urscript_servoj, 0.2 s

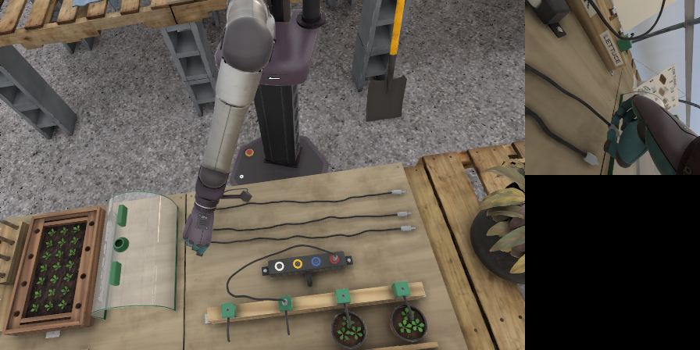R joints -20 65 -24 99 5 -26 -10, 629 -38 36, 18 -43 -89, 97 25 7, 1, tips 18 34 106, 18 56 108, 7 44 65, -10 41 58, -21 41 52. Torso joints 830. Base. Camera 845 322 958, -44 -22 -87, -26 96 -11
servoj([-0.3527, 1.1418, -0.4176, 1.7275, 0.0945, -0.4452, -0.1806])
rq_move(253)
set_thumb([0.018, 0.034, 0.106])
set_index([0.018, 0.056, 0.108])
set_middle([0.007, 0.044, 0.065])
set_ring([-0.010, 0.041, 0.058])
set_little([-0.021, 0.041, 0.052])
set_torso([0.830])
set_base([0.000, 0.000, 0.0000])

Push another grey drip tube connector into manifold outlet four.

servoj([-0.2645, 1.0262, -0.3168, 1.7940, 0.0737, -0.4840, -0.0758])
rq_move(255)
set_thumb([0.018, 0.042, 0.102])
set_index([0.020, 0.047, 0.104])
set_middle([0.007, 0.044, 0.063])
set_ring([-0.010, 0.042, 0.056])
set_little([-0.021, 0.041, 0.051])
set_base([0.000, 0.000, 0.0003])
